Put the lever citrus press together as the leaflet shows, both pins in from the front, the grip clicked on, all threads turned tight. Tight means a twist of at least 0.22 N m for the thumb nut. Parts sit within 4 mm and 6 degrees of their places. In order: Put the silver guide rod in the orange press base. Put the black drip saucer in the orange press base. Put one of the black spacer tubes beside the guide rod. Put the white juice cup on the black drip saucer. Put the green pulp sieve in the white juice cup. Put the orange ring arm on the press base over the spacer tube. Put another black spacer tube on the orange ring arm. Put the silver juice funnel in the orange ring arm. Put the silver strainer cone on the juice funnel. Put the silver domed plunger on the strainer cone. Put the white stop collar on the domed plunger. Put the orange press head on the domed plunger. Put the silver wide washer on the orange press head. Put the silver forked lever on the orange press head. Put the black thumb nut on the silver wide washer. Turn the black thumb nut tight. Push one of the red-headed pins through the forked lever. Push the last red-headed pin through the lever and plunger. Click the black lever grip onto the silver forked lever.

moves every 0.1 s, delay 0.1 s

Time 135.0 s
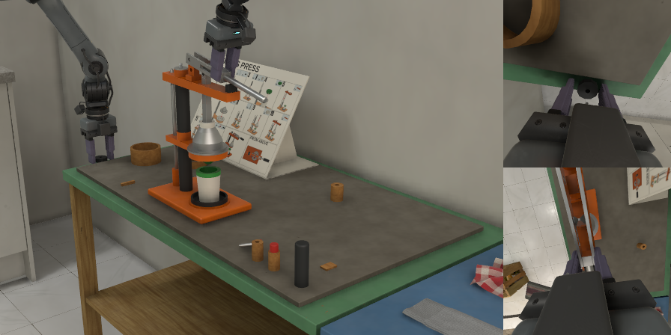C519 R482582647483596524579499561027e511497561 L386668758500600500420500440048e359535727

R499502499
R500499500
R501494500498500498500
R501490500494500496500
R501488501492500495500
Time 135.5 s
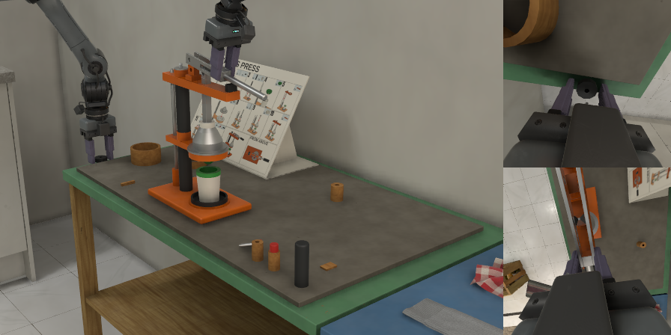C519 R482581646485597521579499561027e511497562 L386668758500600500420500440048e359535727

R501489501493500495500
R501492500496500497500e499487513
R500494500497499498500e498487509 Le504500496
Re499489506
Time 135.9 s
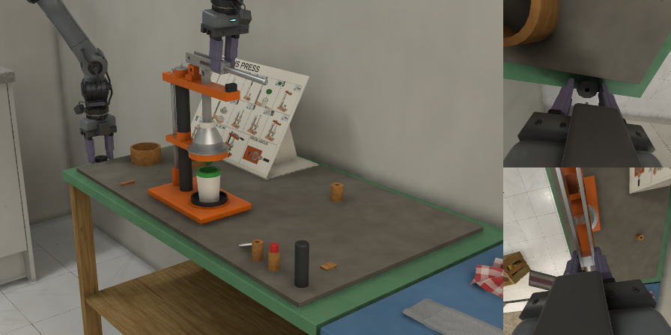C519 R483577647491599512579500561027e510491570 L386668758500600500420500440048e360535726

hold
R500497500e499493501
R501497500
hold
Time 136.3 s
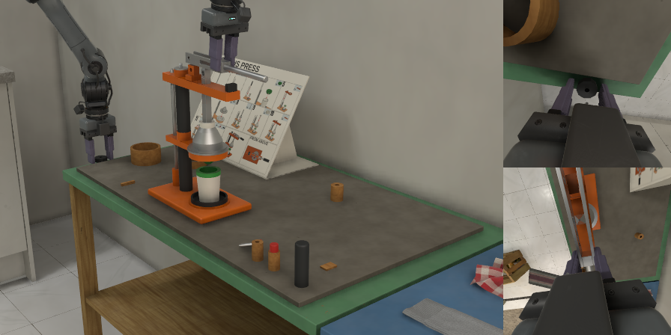C519 R482577647492599511579500562027e509488572 L386668758500600500420500440048e359535727

R500499499499500500500
R500499500
hold
R500499500
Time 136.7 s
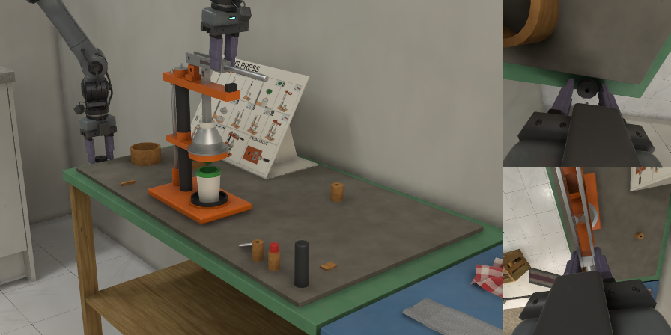C519 R483577647492599510579500562027e509487573 L386668758500600500420500440048e360535727

hold
R500499499500500499500
hold
hold
R500500500
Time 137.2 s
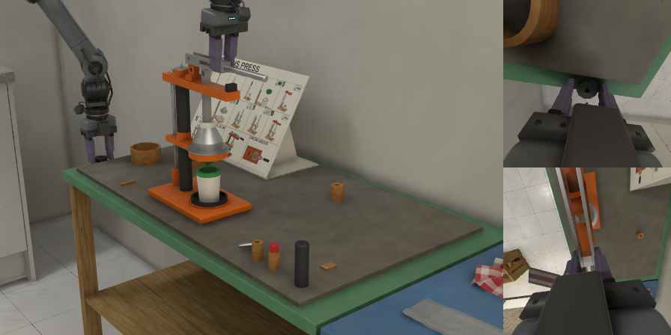C519 R482577646492599510579500562027e509487573 L386668758500600500420500440048e360535727

R500502500
R500503500
R500503500
R501502500
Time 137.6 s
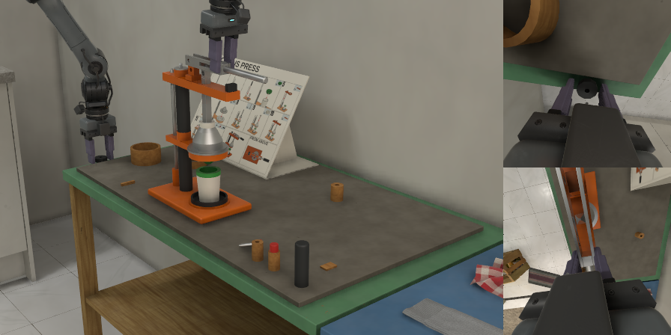C519 R482578646492599510579500562027e509488573 L386668758500600500420500440048e360535727

hold
hold
hold
R500502501
R500505501
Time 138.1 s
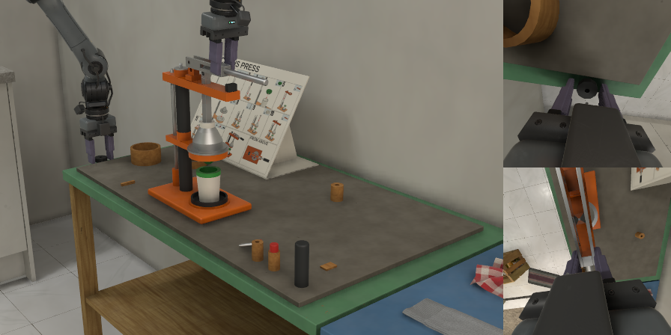C519 R482579646492599510579500562027e509489573 L386668758500600500420500440048e360535727

R500507501
R501507501
R501505500
R500503500
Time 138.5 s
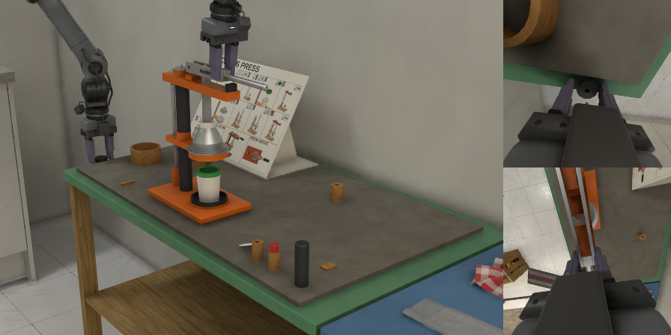C519 R482583647492599510578500562027e509491574 L386668758500600500420500440048e360535727

hold
hold
hold
R501500501500500500527 L500500500500500500460
L500500500500500500460
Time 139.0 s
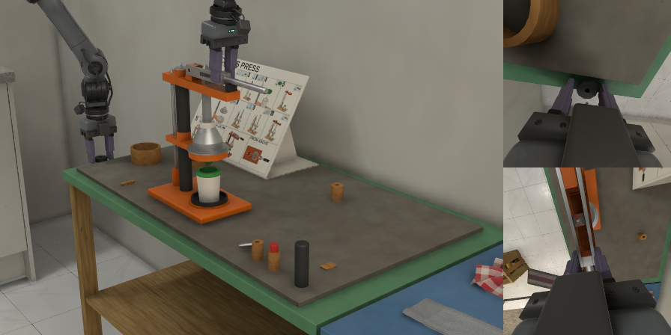C519 R482584647492599510579500562027e509491574 L386668758500600500420500440048e360535727

L500500500500500500460
hold
L500500501500500500460
hold
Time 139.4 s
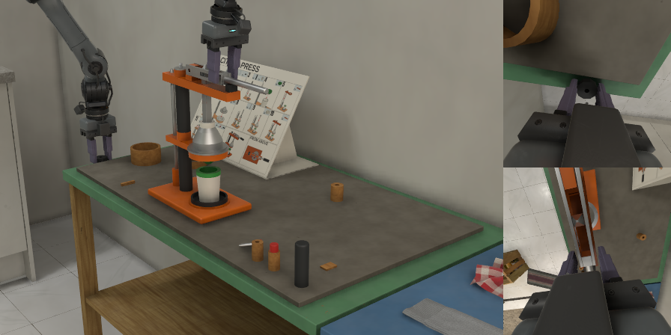C519 R483584647492599510579500562049e509491574 L386668758500600500420500440037e359535727

hold
hold
R499502499501500501500 L501496500
R499507498502500502500 L501489500
R500511498504501503500 L507481500495504497500
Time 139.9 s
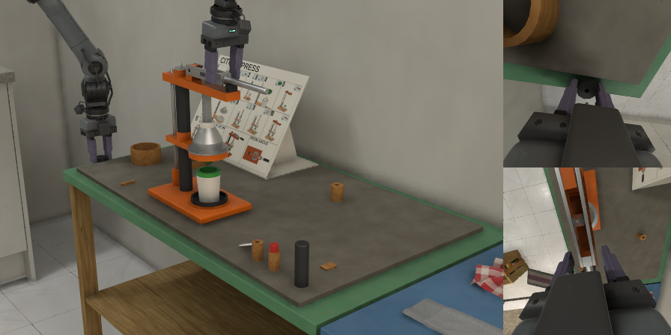C519 R482584647492599511579500562054e509492573 L386668758500600500420500440037e359534727

R500514499505501504500 L516472501489511493500
R500513499505501504500 L524465499484516491500
R500510499504501503500 L528459496480520491500
R500506499503500502500 L528453490479522493500
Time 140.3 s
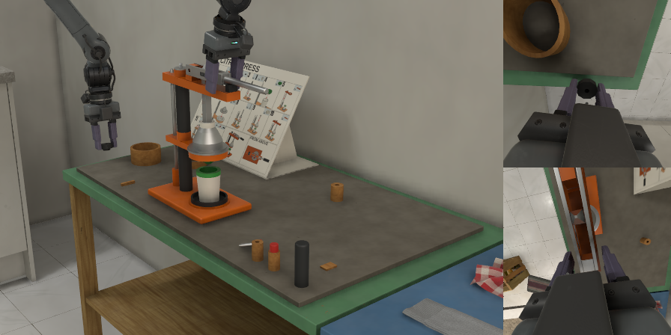C519 R482590646487598518579500561054e510497567 L392656758507599486412499452037e358527731

R501503499502500501500 L526446484482520496500
R500502500 L522444479486516498500
R499502500 L518445474490513500500e502468509
R500501500500500501500 L515447470495509502500e490468509
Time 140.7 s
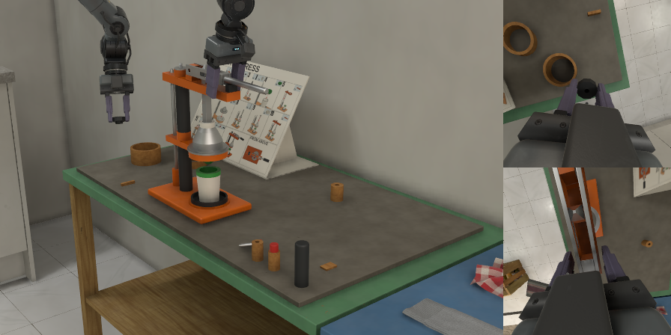C519 R482592646485597520580499561054e510498565 L403634751506591459402498480037e366515734

L515448467498506502500
L515450465501503502500
L516453463503500503500
L518455462505496503500
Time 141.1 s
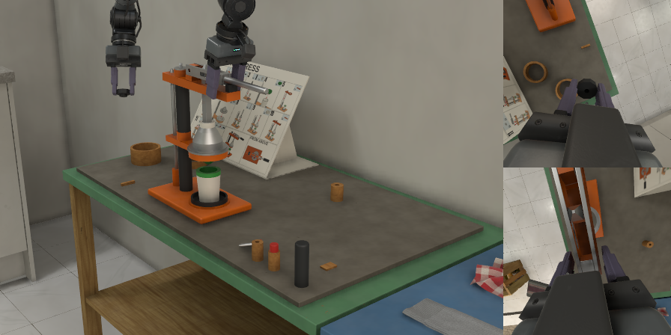C519 R482592646484597521580500561054e510498565 L410611738500590456401495490037e358501738

L520458461507494502500
L522461460508492502500e494484500
L525464459509489502500e505484500
L529467459509486502500e517482499
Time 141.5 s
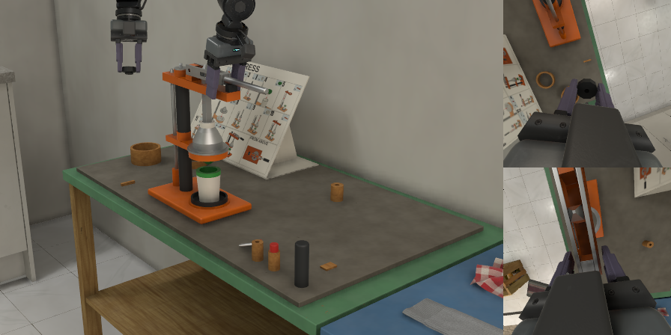C519 R482592646484597520580500561054e510499565 L418592720500594466402493480037e352493739

L532470458509484502500e529482498
L535473458510482503500
R500500500 L537477459510480503500
L539481460509479504500e560485484
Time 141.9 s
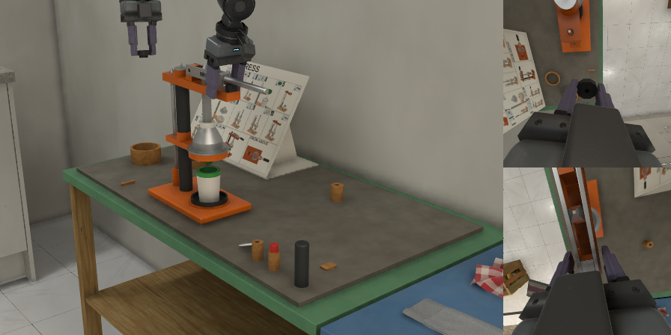C519 R482592646484597520580500561054e510498565 L432578702503598481410495456037e365486738

L541485461509478504500e568477474
L538490466508479503500e562477469
L531495473506482503500e550481469
L521502482504487502500e534487476
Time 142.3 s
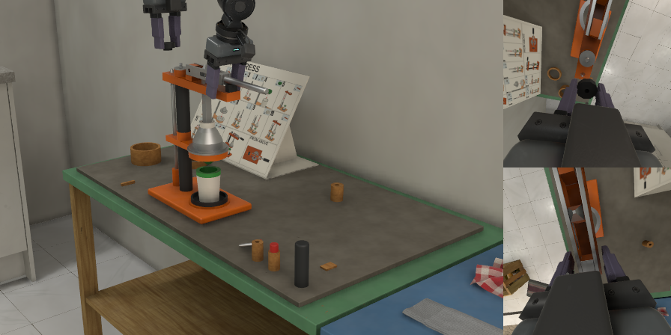C519 R482592646484597520580500561054e510499565 L450572685502600496429499430037e392477727

L512507491502493501500e519496486
L505509497
L501506499
L500504500
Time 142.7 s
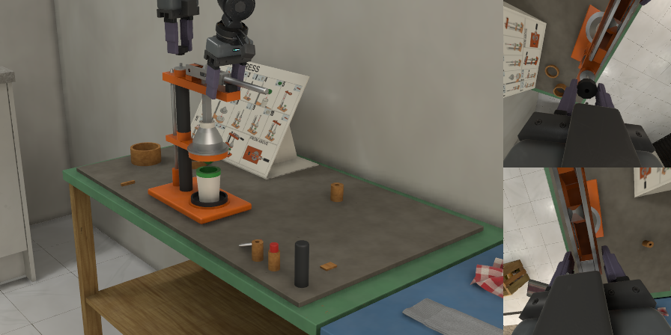C519 R482592646484597520580500561054e510499565 L456574680499600500438500421037e403475720

hold
L500501500
hold
hold
hold
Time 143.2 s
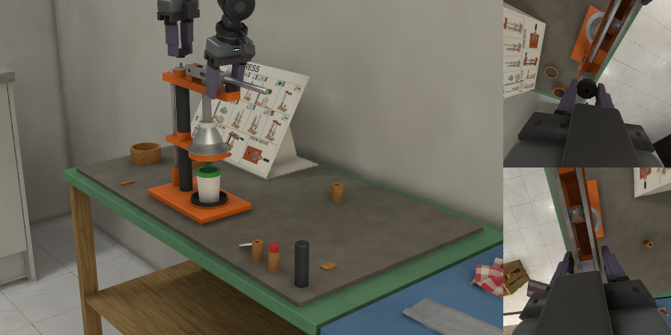C519 R482592646484597520580500561054e510499565 L456575680500600500438500421037e403476720

L500500500500499500500
R500500500500500500460
R500500500500500500460
R500500500500500500460
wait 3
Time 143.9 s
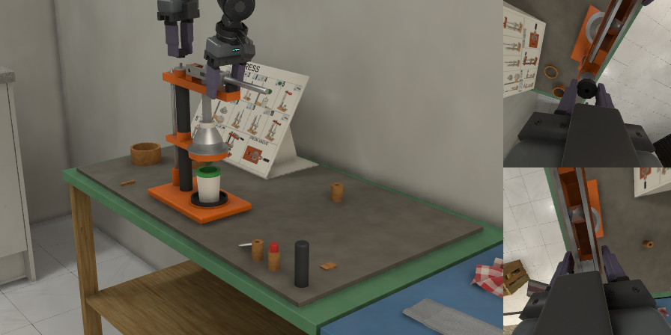C519 R482592646484597520580500561054e510499565 L456575680500600500439500421037e403476720

R500500500500500500460
R499500500500500500490
R500500500500500500490
R500499500500500500490 L499504500
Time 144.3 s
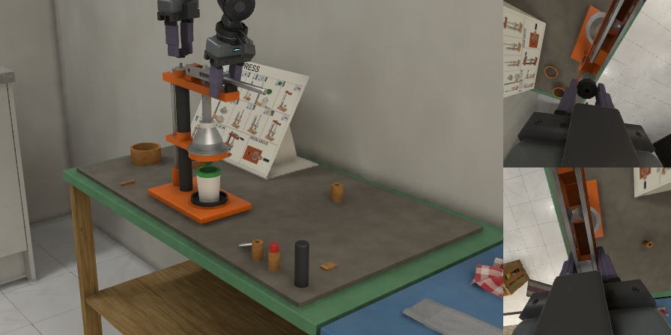C519 R482592646484597520579500561038e510499565 L456575680500600500439500421037e403476720

L499507500501500500500
R500498500 L500509500
L500509500
R500498500 L500508500
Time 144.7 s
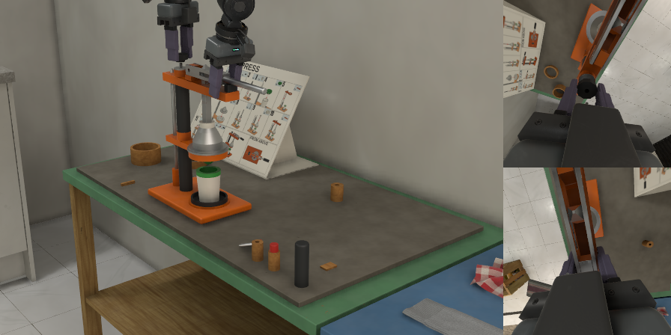C519 R482592646484597520580500561038e510498565 L456578680500600501439500421037e404477720

R500497500501500500500 L501507500
hold
hold
L500501500500523500500
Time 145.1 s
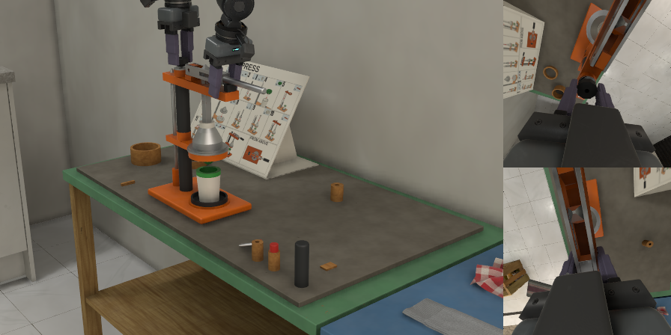C519 R482592646485597520580500560038e510498565 L456580680500600501439500421037e404479720

L500502500500546500500e502489496
L500502500500553500500
L500502500500554500500
L500502500500554500500e504486493
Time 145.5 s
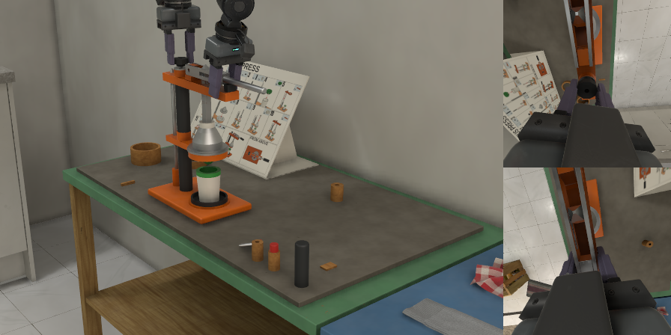C519 R482592646485597520580500560038e510499564 L456580680500600501404500473037e405475718

L500502499500554501500
L500502499500554501500
L500502499500554501500
L499502500500554501500e504488492
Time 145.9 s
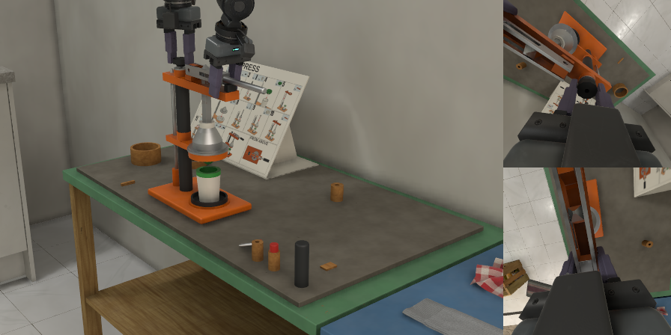C519 R482592646485597521580500561038e510498565 L456580680500600501415500553037e406470716

L499502499500555501500
L499502500500554501500
L499502500500554501500e502496496
L499502500500554501500e501502500
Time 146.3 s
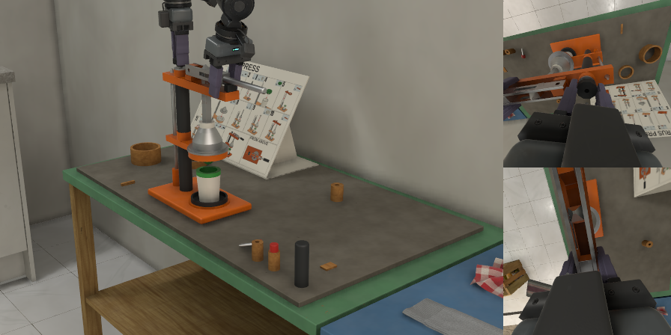C519 R482592646485597521580500561038e510498565 L456580680501600500481500598037e407465713

L499502500500554501500e501502500
L499502500500554501500e501502500
L499502500500554501500e501499499
L499502500500554501500e502501499
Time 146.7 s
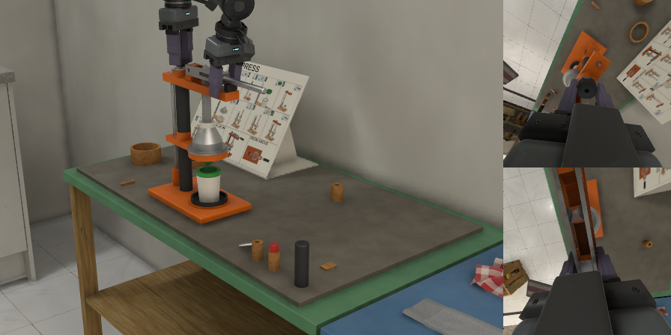C519 R482592646485597521580500561038e510499565 L456580680500600500559500581037e407465713

L499501500501554501500e502501499
L499501500500554500500e501503500
L499501500500551501500e501501499
L499501500500531500500
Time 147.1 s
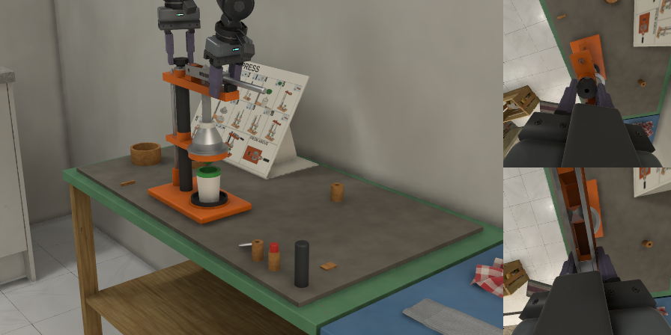C519 R482592646485597521580500561038e510498565 L456580680500600500599500512037e407465713

L499501500500510500500
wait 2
L499501500500500501510
L499501500500500501509
hold
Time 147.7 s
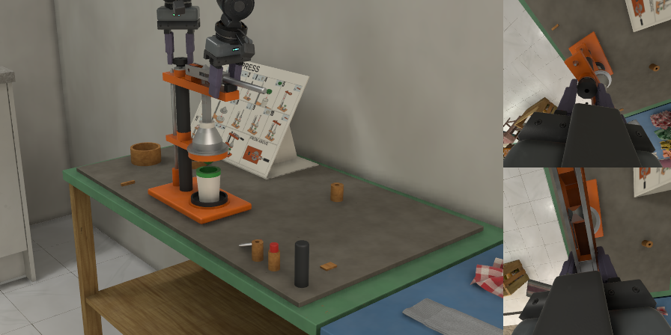C519 R482592646485597521580500561038e510499565 L456580680500600500600500494037e407465712

L500501500
L501500500500487500500
L501500500500465500500
L501500500500449499500
